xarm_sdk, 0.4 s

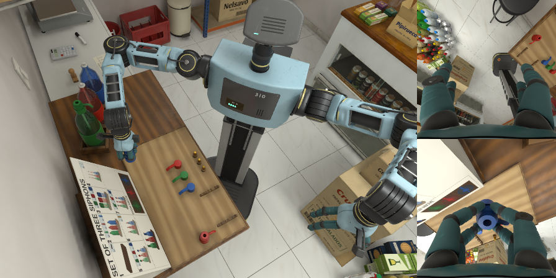R 377 -361 234, 1 0 -100, -94 -35 -1, 7, tips 21 -10 130, 19 14 131, -19 12 131, -19 -11 130. L 465 346 445, 0 0 -100, 0 -100 0, 112, tips 19 66 131, 19 -66 131, -19 -66 131, -19 66 131. Base. Camera 780 47 1165, -52 -14 -84, -35 94 7
right.set_servo_cartesian([377.0, -360.9, 233.8, -179.6, 0.1, -69.3])
right.set_gripper_position(56)
right.move_thumb(20.8, -9.9, 129.6)
right.move_index(18.6, 13.7, 130.9)
right.move_middle(-18.6, 12.3, 130.8)
right.move_ring(-18.6, -11.2, 130.1)
left.set_servo_cartesian([464.9, 346.3, 444.6, 179.9, 0.2, 0.1])
left.set_gripper_position(850)
left.move_thumb(18.6, 66.1, 131.0)
left.move_index(18.6, -66.1, 131.0)
left.move_middle(-18.6, -66.1, 131.0)
left.move_ring(-18.6, 66.1, 131.0)
base.move(0.0, 0.0, 0.0)

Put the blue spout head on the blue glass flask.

right.set_servo_cartesian([329.0, -442.3, 280.7, -179.9, 0.0, -48.1])
right.set_gripper_position(0)
right.move_thumb(18.6, 16.5, 113.1)
right.move_index(18.6, -27.0, 101.2)
right.move_middle(-18.6, -26.8, 100.7)
right.move_ring(-18.6, 27.4, 100.9)
left.set_servo_cartesian([464.9, 346.3, 444.6, 180.0, 0.2, 0.1])
base.move(0.1, 0.0, 0.0)
